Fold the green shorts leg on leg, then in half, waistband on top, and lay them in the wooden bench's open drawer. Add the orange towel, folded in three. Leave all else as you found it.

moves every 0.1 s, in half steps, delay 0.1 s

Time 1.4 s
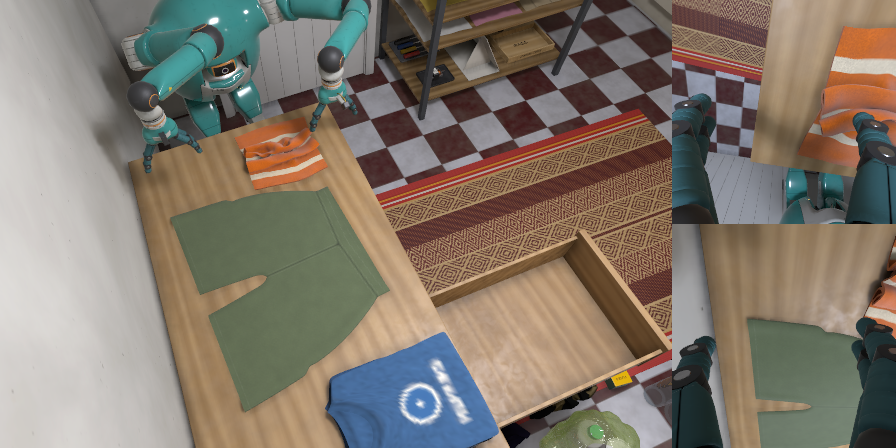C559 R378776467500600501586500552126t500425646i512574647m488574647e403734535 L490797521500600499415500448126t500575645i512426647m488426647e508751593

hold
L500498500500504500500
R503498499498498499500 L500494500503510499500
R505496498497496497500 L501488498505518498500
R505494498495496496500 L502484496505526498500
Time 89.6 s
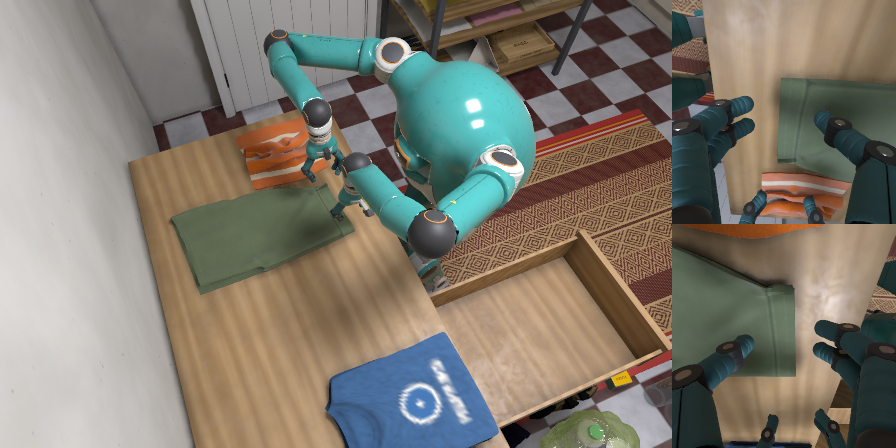C559 R485797467504600492588500547055t500463645i512536646m488535646e453744540 L503797434495600508412499453055t500537645i512465646m488464646e541713368

R500548500499502506500t500507499i500495499m500494499 L491546505496502505500t500493499i500506499m500506499
R501552498499500506500t500499500i500500501m500500501 L492552503496500505500t500501500i500500501m500499500
R501552498498500508500i500501500m500501500 L491550505496500505500i500499500m500499500
R502552501498502508500 L493550506494502504500
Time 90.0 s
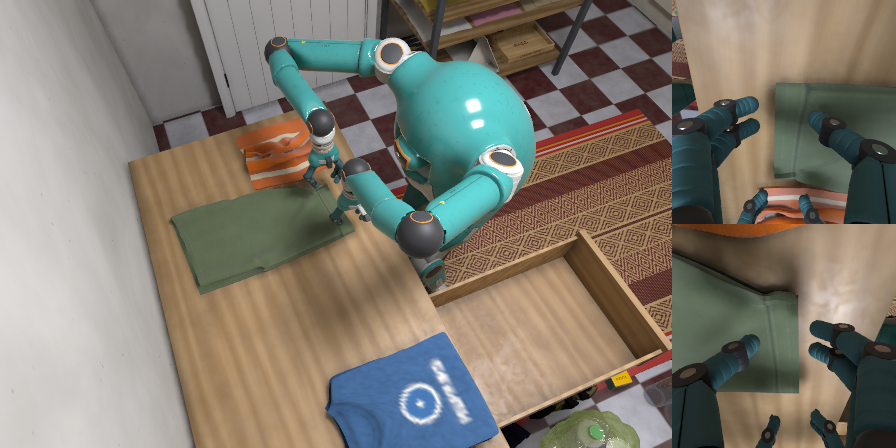C559 R485807467500600492589503546045t500469645i512531646m488531646e453750539 L501807435493600505411496454045t500531645i512469646m488469646e536718371

R502550501499502506500m500501500 L493548506i500499500e474522519
R500540500500500504500 L492540503497500503500e480516515
R500528500 L495528502
R500514500499502502500 L497514501499502502500
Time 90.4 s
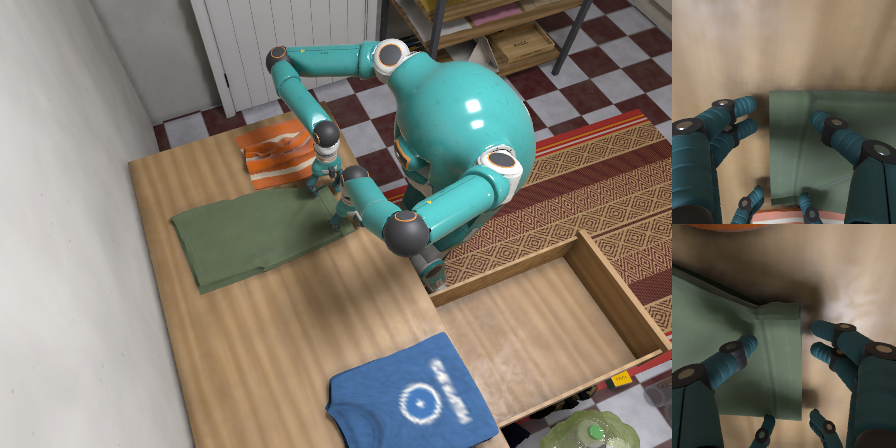C559 R485818467496600492589508545050t500466645i512533646m488533647e453757538 L500817436491600501411492455050t500534645i512467646m488468646e530723374

L500506500
R500500500
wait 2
R500502500 L500502500
R500506500 L500506500
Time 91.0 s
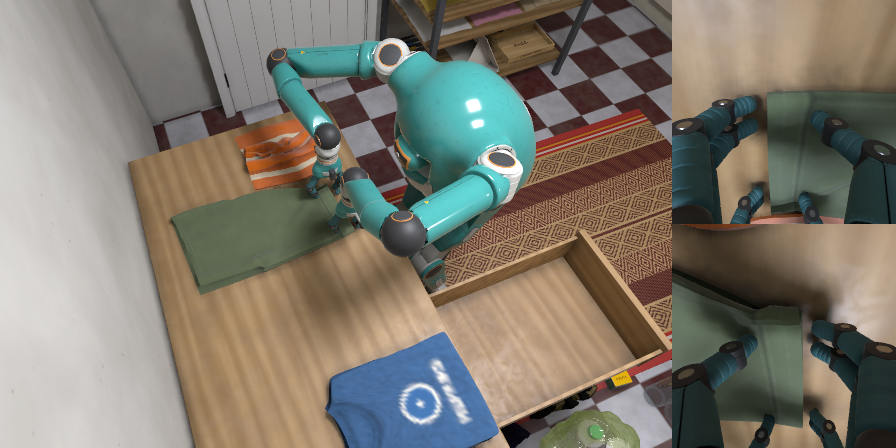C559 R485820467495599491589509545050t500466645i512533646m488533647e453758538 L499819436490599501411492455050t500534645i512467646m488468646e529724375

R500508500 L500508500
R500506500 L500506500
R500504500 L500504500
hold
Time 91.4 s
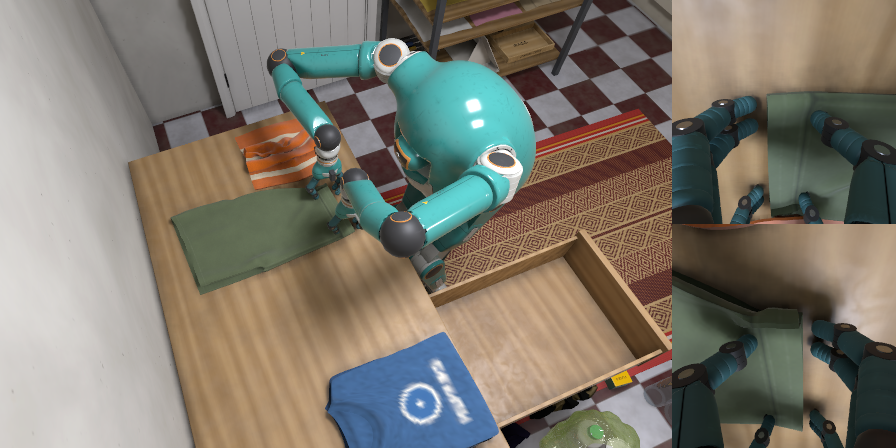C559 R485821467495599491589509545050t500466645i512533646m488533647e453758538 L499820436490599501411491455050t500534645i512467646m488468646e529725375

Ri500500501
hold
Lt500500501
L500504500
R498504499 Li500499501
R498506499 L500506500
Ri500501501
hold
Li500498501
Lt500500499
Li500497501
R498506499t500504500i500496501m500496500 L498506499t500495499i500503501m500504500
R498506499498500504500t500505500i500495500m500495500 L496506498499498502500t500495500i500504500
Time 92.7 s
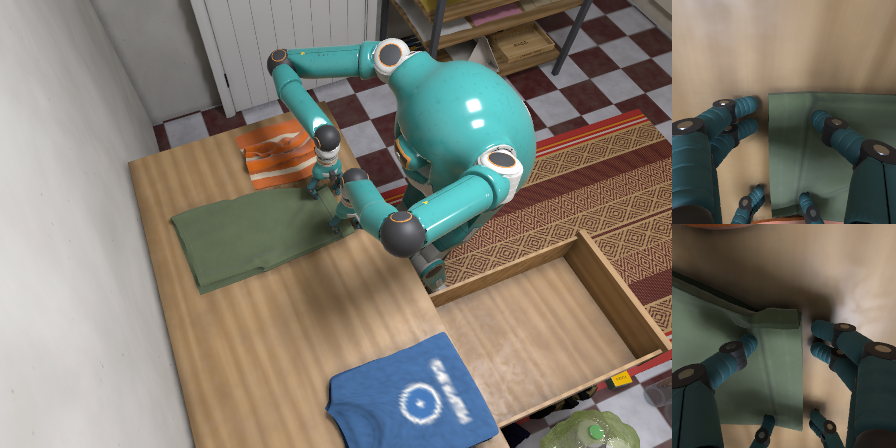C559 R485821467495600492589508545050t500466645i512533646m488533647e453758538 L500820436490600501411492455050t500534645i512468646m488468646e529725375

R496506498m500495500 L496506498498498504500m500504500
R493506497497500503500t500505500i500495500m500495500 L493506497498500504500t500495500i500505500m500504500
R489506495496500505500t500505500m500495500 L490506493497500505500t500495500m500504500
R489506495497500507500t500505500m500495500 L490506493497500505500t500495500m500504500
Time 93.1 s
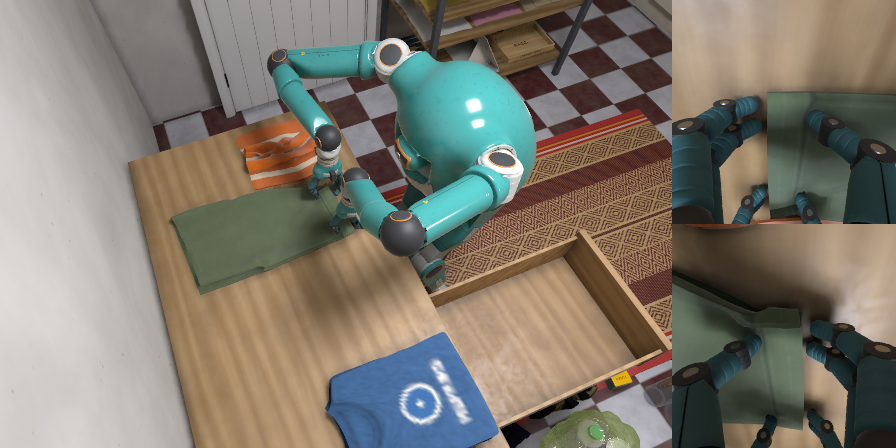C559 R485821467494599491589509545042t500471645i512531646m488528647e453759538 L499820436489599500411491455043t500530645i512469646m488472646e528725375

R489506495497500507500t500505500i500500501m500495500 L490508493497500505500t500495500i500499501m500504500
R489508495t500505500m500495500 L490508493497500505500t500495500m500504500
R489508495496500505500t500505500m500494500 L490508493497500505500t500495500m500504500
R489508495495500506500t500505500i500500501m500494500 L492508494497500507500t500495500i500499501m500504500
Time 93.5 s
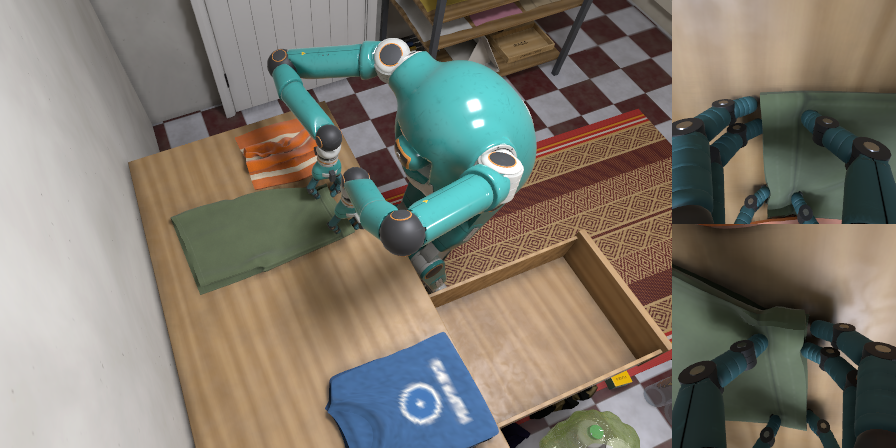C559 R484821466491599490589512545034t500477645i512533646m488523647e453758537 L498820435487599499412488455036t500524645i512467646m488476646e528724376

R491508496497500507500t500505500i500500501m500494500 L492510494t500495500m500504500
R491510496497500507500t500505500i500500501m500494499 L492510494498500508500t500495500i500500501m500504500
R489510495495500506500t500505500m500493499 L492510494498500508500t500495500i500500501m500504500
R488510497495500506500t500505500i500500501m500494499 L492512494497500507500t500495500i500500501m500504500
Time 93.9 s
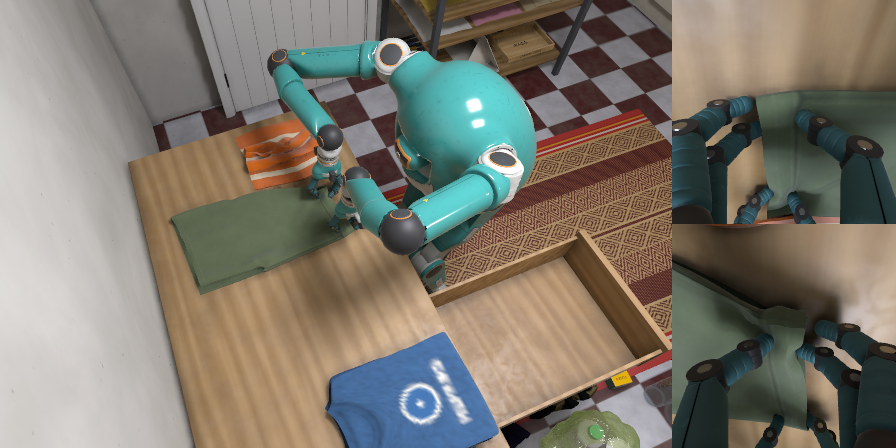C559 R483820466488599489588516545028t500483645i512536646m488518647e453758537 L497820435484599497412484455030t500519646i512463646m488480646e528724376

R490512498495500506500t500505500i500500501m500494500 L490512493497500507500t500495500i500500501m500505500
R491512496495500506500t500505500i500500501m500494500 L490512493497500507500t500495500m500505500
R489512495496500509500t500505500m500494500 L490512493497500507500t500494500i500500502m500505500
Rt500505500i500500501m500493499 L490514493497500507500t500494500i500500502m500505500
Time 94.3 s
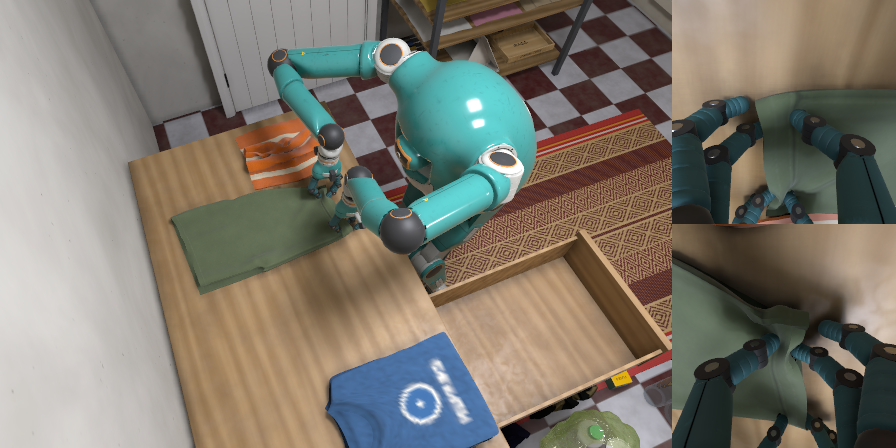C559 R482820465486598487588518545021t500488646i512540645m488513647e453758538 L496819435481598496412481456024t500513646i512460645m488484647e528724376

R488514497495500506500t500506500m500493499 L490514493498500510500t500494500m500506500
R488514497495500506500t500506500i500499502m500493499 L490514493t500494500m500506500
R488514497495502506500t500506499i500499502m500493499 L490516493497500507500t500494500i500501502m500506500
Rt500506499m500492499 Lt500494499m500507499
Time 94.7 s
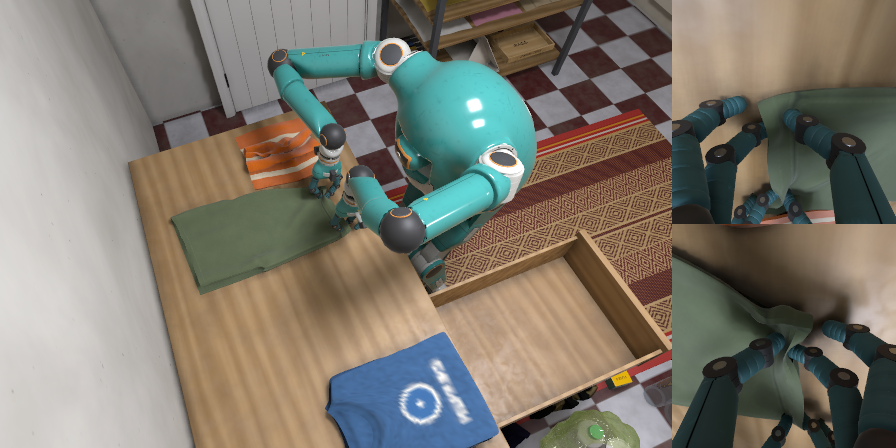C559 R482820465483598486587521545016t500493647i512542645m488509648e453759537 L496819435479598495413479456017t500507646i512458645m488489647e528724376

Rt500511494i500491501m500489495 Li500501502m500508499
Rt500521488i500482500m500482491 Lm500508499
Rt500527482i500475498m500475486 Lt500494497i500504502m500507497
Lt500484492i500513501m500514493
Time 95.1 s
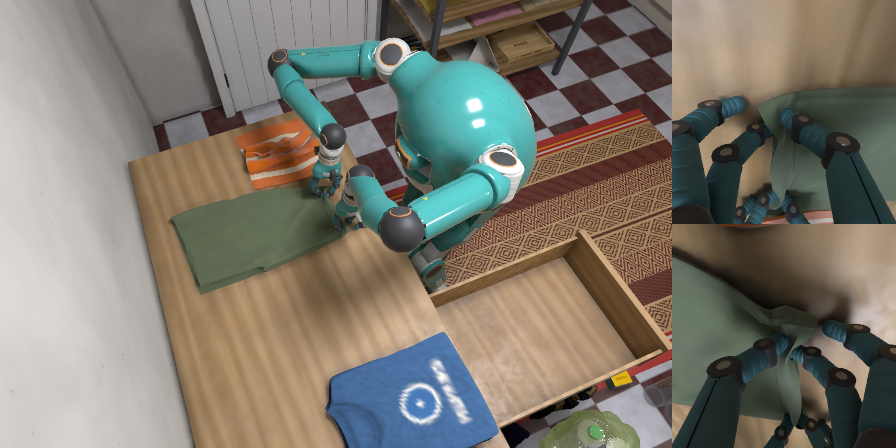C559 R482820465483597486587522544010t500497645i512540644m488509648e453759537 L496819434478597494413478456013t500505647i512457645m488492649e528723377

Rt500522486i500487498m500473486 Lt500475485i500521499m500521488
Rm500472486 Lt500474483i500524498m500524487
Rt500520488i500495499m500471486 Lt500476484
Li500510499m500526487
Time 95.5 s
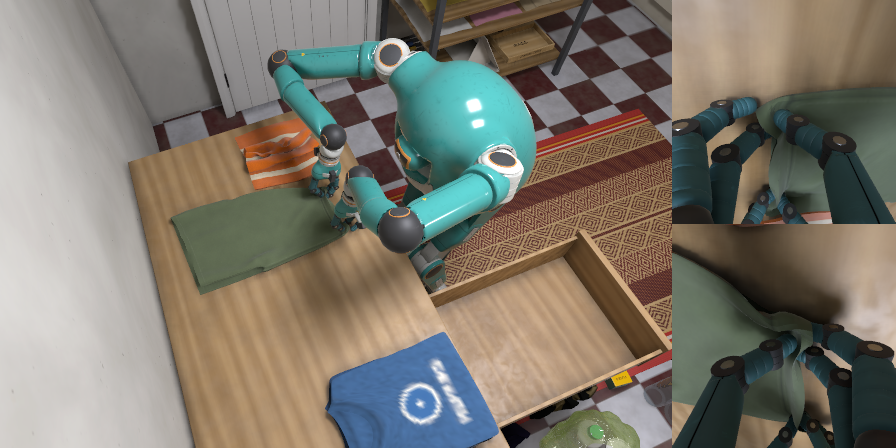C559 R481821465481597484587524544000t500503642i512521643m488511649e453759538 L495820434478597494413477456000t500498644i512473644m488492647e527724377

Ri500495499 Lt500479486
Ri500494499m500469485 Lm500527488
Li500503500
hold
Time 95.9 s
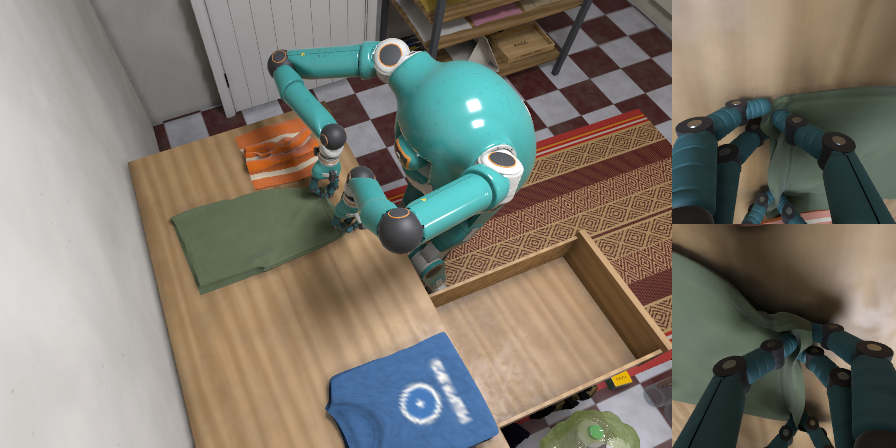C559 R481820465481597484587524543000t500504643i512521644m488511649e453759538 L495820434476597494413476457000t500498643i512480643m488492647e527724377

L498508495i500503499m500527487
Li500503499
R497508501
R497506501 L500506496
Re499494497
R497504501 L499504497
hold
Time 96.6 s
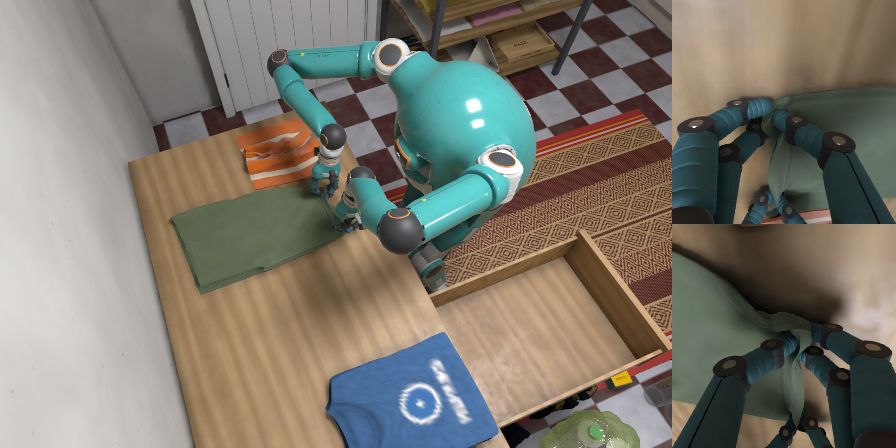C559 R481820465481597484587524543000t500503643i512520644m488511649e453759538 L495820434476597494413475457000t500498644i512481643m488492648e527724376

hold
R499504502
L501502498
hold
Rm500469485 Lm500527487
hold
Ri500494498
R497502501 L499502497
R497496501501500498500 L499498497501500498500
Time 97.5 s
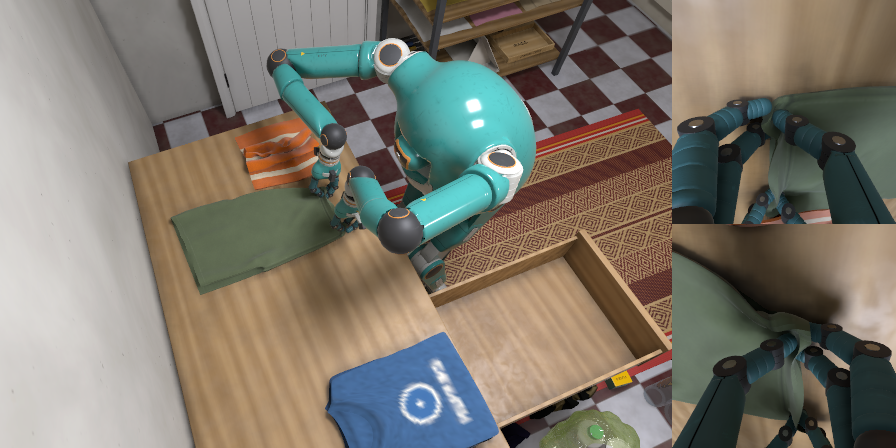C559 R481820465481597484587524543000t500503643i512520644m488510650e453758537 L495820434476597494413475457000t500498644i512481643m488492648e527724377

R496490500502500496500 L497490497502500496500e505488498
R493482497504500495500 L495480496503498493500e510478498
R493474497505500494500m500469484 L494472495504498491500i500503499
R493468497503500493500 L492470494505500494500
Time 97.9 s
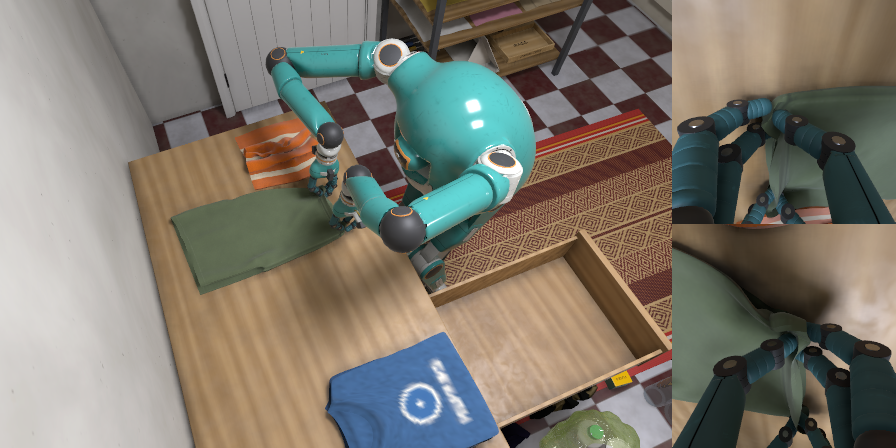C559 R480817464484598486587521544000t500504643i512519643m488510650e453757537 L494816434479598495413479456000t500498644i512481643m488492648e529722376

R494474499504500491500 L495476496504500491500m500527486
R492470498504500491500 L493470497504500491500
R492470498504500491500 L493470497503500493500
R495476497503500493500 L495476496503500495500
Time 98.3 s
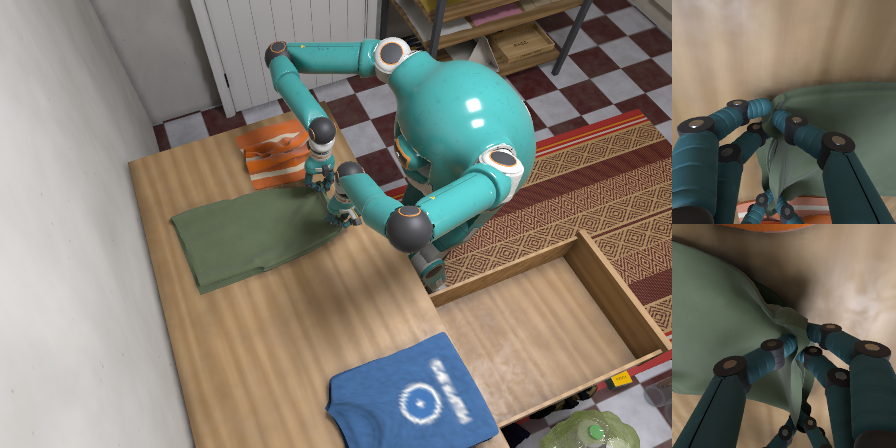C559 R479811464490599489589514544000t500504643i512519643m488510650e453752538 L493810433485599499412486455000t500497644i512481643m488492648e531718375

R496482498 L495484496503500495500
R498490499501500498500 L496492498
hold
hold
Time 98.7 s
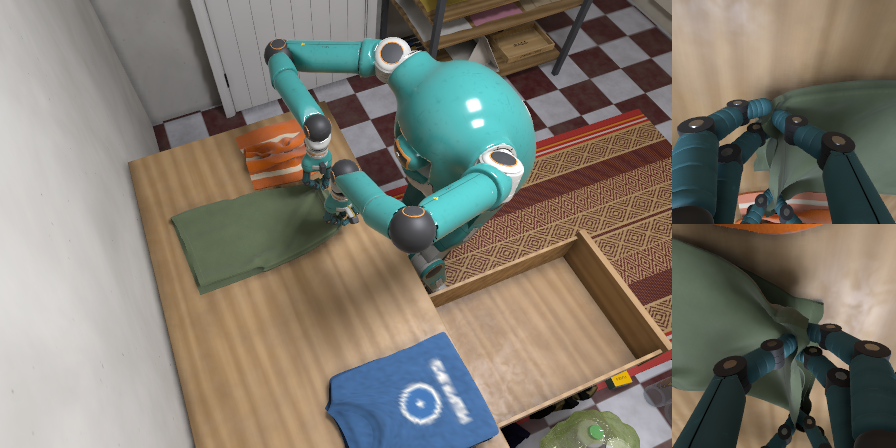C559 R478807463493599490589510545000t500504643i512519643m488510650e453750538 L492807432488599500411489455000t500497643i512481643m488492648e533717374

hold
R501508503502500501500 L504508500502500501500
R505516504 L508516502504500502500
R508526506504500500500 L510526502505502503500
R512532508506500501500 L512532503507502503500
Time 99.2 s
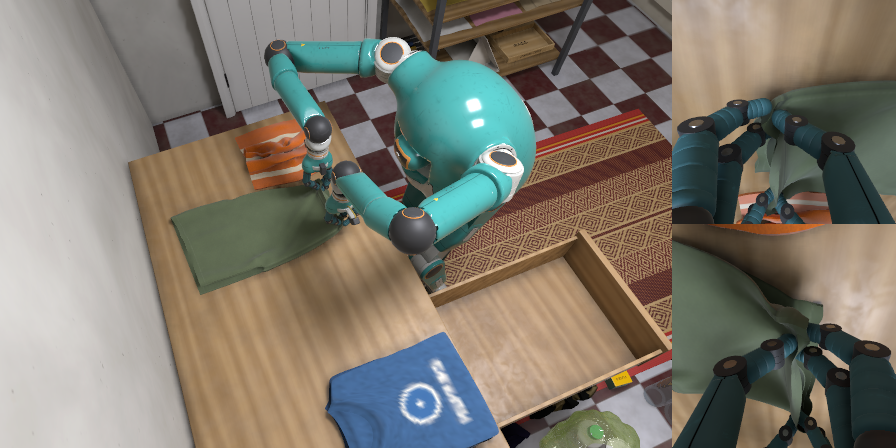C559 R478809464493599491589510545000t500504643i512519643m488510650e453750537 L493809433487599502411489455000t500497643i512481643m488492648e533718373

R511534509505500503500 L514534504507500503500
R511532509504500500500 L514534504507500503500e503516488
R509526509504500500500 L514528504507502503500
R507520508 L510520502
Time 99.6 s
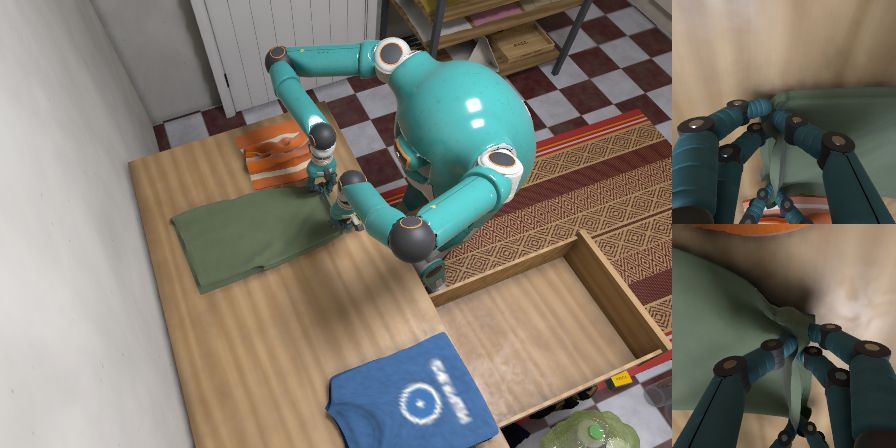C559 R481816465493600495589509545000t500504643i512519643m488510650e453754536 L495816434485599507411490455000t500497644i512481643m488492648e533723371

L506512501502500501500
L503504499
hold
hold
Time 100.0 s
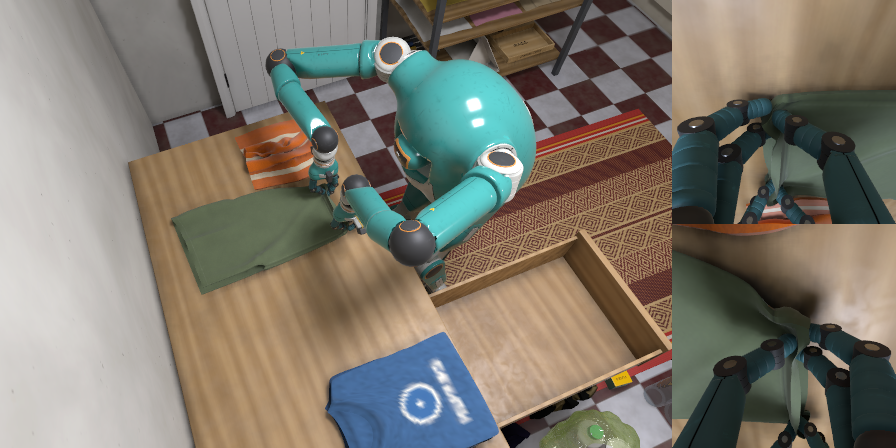C559 R482819466492600496589509545000t500504643i512519643m488510650e453756535 L496818435484598509411489456000t500497644i512481643m488493648e533725370

Rt500514490i500497500m500474487
R501502503t500493499i500505501m500494494
Rt500472503i500514503m500516497
R501500503502500501500t500460503i500517503m500523498
R499500502t500462502m500526499
Rt500480500m500518499
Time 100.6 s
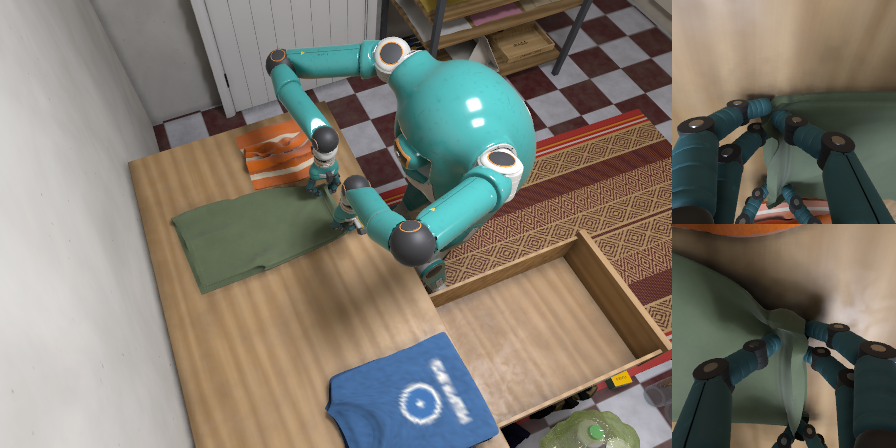C559 R482819466492600496589509545028t500481645i512530646m488520647e453756535 L496819434484598509411489455000t500497643i512481643m488493648e533725370

Rt500494500m500509500
Rm500503500
hold
R502500501
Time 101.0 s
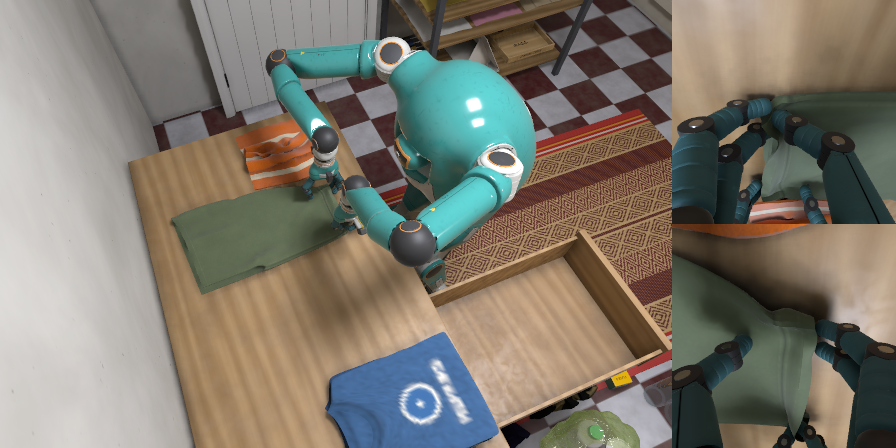C559 R482819466492600497589509545058t500462646i512536647m488537647e453756535 L496819434484598509411489455000t500497643i512481643m488493648e533725370

R504500502
hold
R502502501
R504502502
